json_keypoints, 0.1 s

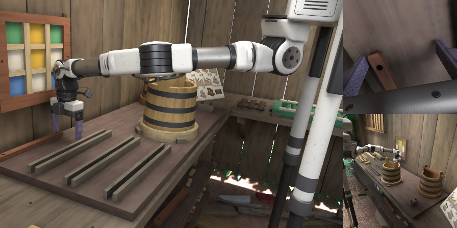R 888 116 48, 0 1 -100, -99 16 0, 100. Base. Camera 277 889 430, 28 -92 -29, -94 -32 10
{"arm": {"points": [887.1, 115.8, 168.1, 946.5, 106.8, 48.2, 828.5, 126.0, 48.0]}, "base": [0.0, 0.0, 0.000]}

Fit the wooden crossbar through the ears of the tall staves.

{"arm": {"points": [886.9, 115.7, 160.1, 946.5, 106.8, 40.3, 828.5, 126.0, 39.9]}, "base": [-0.1, 0.0, 0.000]}
